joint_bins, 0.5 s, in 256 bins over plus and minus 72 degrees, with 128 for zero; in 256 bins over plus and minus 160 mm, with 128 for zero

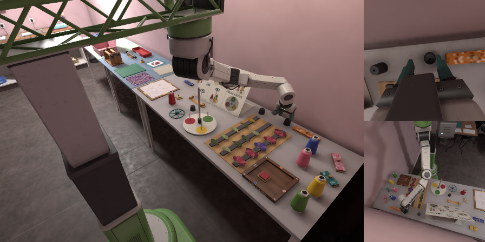R joints -25 58 83 52 -44 -56 -40, 983 -67 62, 42 3 -91, 8 -100 0, 57. Torso joints 596. Base. Camera -71 -559 851, 41 68 -61, 82 -57 -8

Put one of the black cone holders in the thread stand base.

138 124 123 109 128 138 134 156 128 128 128 128
